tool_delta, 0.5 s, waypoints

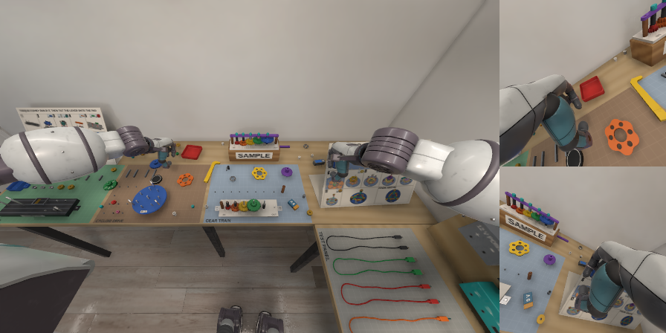R 302 482 382, 0 100 0, 15 0 99, 10, tips 24 37 133, 26 80 135, 9 54 93. L -384 606 549, -1 100 -1, -2 -1 -100, 19, tips 24 -31 133, 25 -85 135, 9 -54 93. Base. Head 9 50. Camera 711, 0 76 64, 100 0 0

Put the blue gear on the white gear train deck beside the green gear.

R500500500500500500501t500500500i499500500m500500500 L376441510501500498501t500501500i500501500m500500500 B500500500
